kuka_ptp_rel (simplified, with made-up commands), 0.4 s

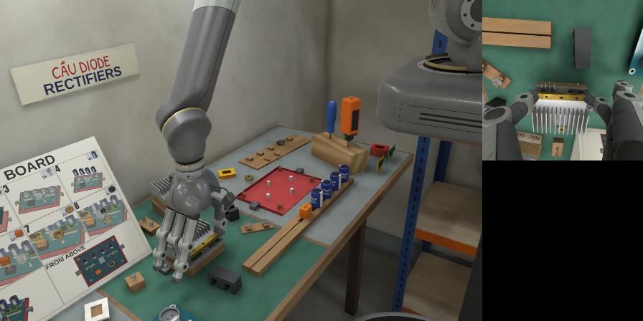R joints -24 58 22 103 -53 33 -20, 446 348 56, 0 -1 -100, 3 100 -1, 83, tips 0 -56 176, 30 102 174, 0 50 178, -30 100 175. Torso joints 911. Base. Camera -41 796 570, 56 -70 -44, -80 -60 -7

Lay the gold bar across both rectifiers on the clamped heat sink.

PTP_REL {A1 -0.09, A2 0.24, A3 -0.10, A4 -0.14, A5 -0.04, A6 -0.14, A7 0.08}
GRIP(67.9)
